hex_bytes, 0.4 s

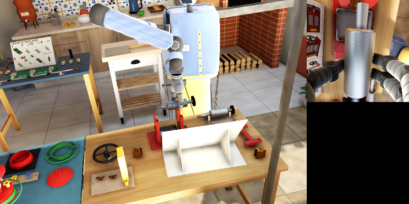R 60 802 1277, 0 99 11, -19 -11 98, 42, tips 0 -33 176, 15 32 178, -15 32 178. Base. Camera 1039, -6 52 85, 99 11 0

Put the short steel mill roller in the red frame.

AAA7CCA4E800800800D23800800800800800800800800800800800800
